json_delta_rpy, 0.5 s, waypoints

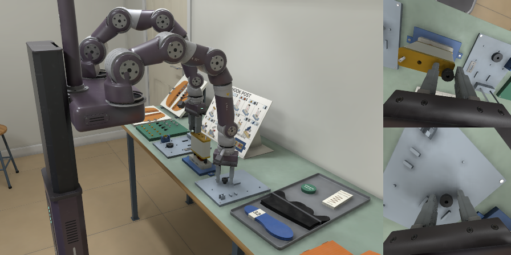R 445 -207 30, -1 1 -100, -76 64 1, 42. L 440 35 167, 0 0 -100, -13 99 0, 34. Base. Camera -273 -1250 742, 44 82 -36, 88 -47 1

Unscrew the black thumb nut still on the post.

{"right": {"position": {"x": -0.5, "y": 0.1, "z": 0.4}}, "left": {"position": {"x": -15.1, "y": -28.2, "z": 0.7}}}
